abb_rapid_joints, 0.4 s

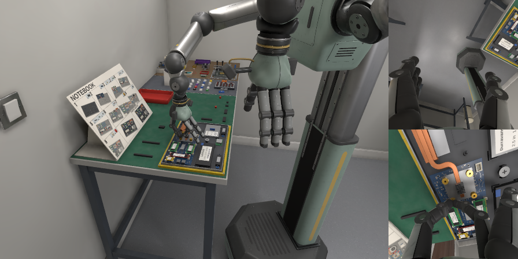R joints 74 20 -102 80 -71 -12 4, 522 -95 47, 0 0 -100, -83 56 0, 0, tips 0 -9 145, 23 96 135, 0 5 144, -23 91 138. L joints 150 65 -138 128 -84 22 -126, 395 362 359, 0 0 -100, 1 -100 0, 126, tips 0 76 145, 23 -74 147, 0 -74 147, -23 -74 147. Torso joints 889. Base. Camera 615 798 620, -14 -84 -52, -99 17 0
T_ROB_R: MoveAbsJ [74.2,20.0,-101.7,80.2,-70.7,-11.7,3.6], vmax, fine, tool0;
T_ROB_R: g_MoveTo 0.0;
T_ROB_R: Set_thumb [0.0,-8.6,144.5];
T_ROB_R: Set_index [23.0,95.9,135.0];
T_ROB_R: Set_middle [0.0,4.7,144.0];
T_ROB_R: Set_ring [-23.0,91.0,137.8];
T_ROB_L: MoveAbsJ [150.1,65.3,-138.5,127.8,-83.6,21.9,-125.8], vmax, fine, tool0;
T_ROB_L: g_MoveTo 126.1;
T_ROB_L: Set_thumb [0.0,75.7,144.9];
T_ROB_L: Set_index [23.0,-74.0,146.6];
T_ROB_L: Set_middle [0.0,-74.0,146.6];
T_ROB_L: Set_ring [-23.0,-74.0,146.6];
Set_torso [889.5];
Set_base [0.0,0.0,0.0];

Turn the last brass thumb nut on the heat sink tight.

T_ROB_R: MoveAbsJ [70.6,20.2,-97.0,78.2,-72.8,-14.7,52.9], vmax, fine, tool0;
T_ROB_R: Set_thumb [0.0,-4.6,143.2];
T_ROB_R: Set_index [23.0,96.5,134.9];
T_ROB_R: Set_middle [0.0,1.8,144.8];
T_ROB_R: Set_ring [-23.0,91.6,137.4];
T_ROB_L: MoveAbsJ [149.9,64.9,-138.4,127.4,-83.5,22.1,-125.9], vmax, fine, tool0;
Set_torso [888.2];
Set_base [0.1,-0.1,0.0];
